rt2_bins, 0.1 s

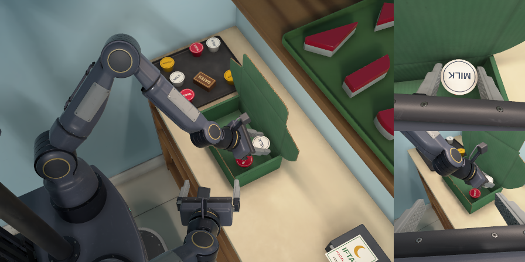R 389 -98 285, 47 72 -50, 87 -49 10, 110. L 628 37 88, 77 -15 -62, -19 -98 0, 52. Base. Camera 230 -465 1194, 18 49 -85, 90 -44 -6

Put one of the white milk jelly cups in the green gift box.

0 128 128 128 128 128 128 0 128 128 116 128 128 128 137 128 128 128
